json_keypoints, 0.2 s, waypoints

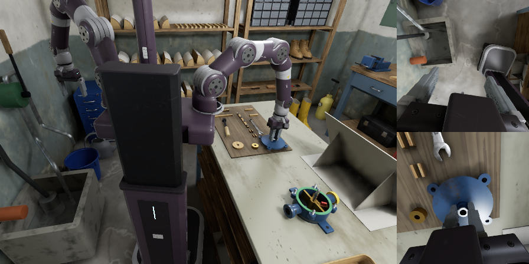R 256 -556 51, 0 0 -100, 29 -96 0, 22. L 240 496 264, 0 0 -100, 0 -100 0, 94. Base. Camera -704 -206 716, 82 6 -56, 8 -100 2
{"right": {"points": [256.6, -555.5, 171.4, 250.1, -535.9, 51.4, 262.0, -575.8, 51.5]}, "left": {"points": [240.1, 496.2, 383.6, 239.8, 439.3, 263.5, 239.8, 553.3, 263.6]}, "base": [0.0, 0.0, 0.000]}

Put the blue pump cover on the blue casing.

{"right": {"points": [226.0, -559.8, 208.2, 223.3, -550.8, 88.2, 229.2, -570.2, 88.3]}, "left": {"points": [239.7, 497.7, 383.0, 239.5, 440.5, 263.1, 239.5, 554.5, 262.9]}, "base": [0.1, 0.0, 0.000]}
